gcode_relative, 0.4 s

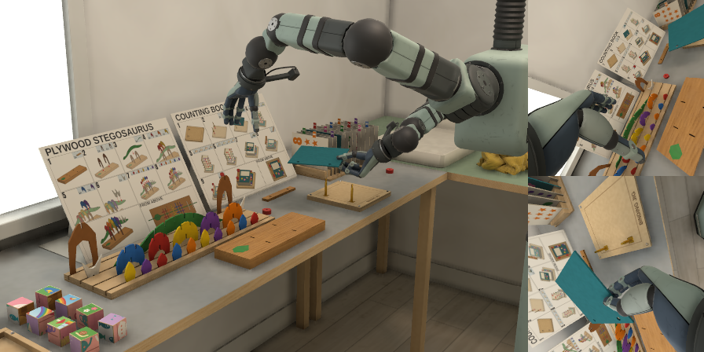R 481 -6 155, 97 24 5, 9 -15 -98, 0, tips 14 33 104, 20 44 106, 7 43 104, -8 36 46. L 531 373 324, -1 0 -100, -91 41 1, 81, tips 13 10 103, 18 -89 104, 3 -89 105, -11 -90 102. Base. Camera -418 1667 694, 54 -79 -30, -82 -57 0

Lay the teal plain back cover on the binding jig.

T1 G91 G1 X0.0 Y0.1 Z0.0
T2 G91 G1 X0.0 Y0.2 Z-0.1
M100 (base) 0.2 28.5 -12.3
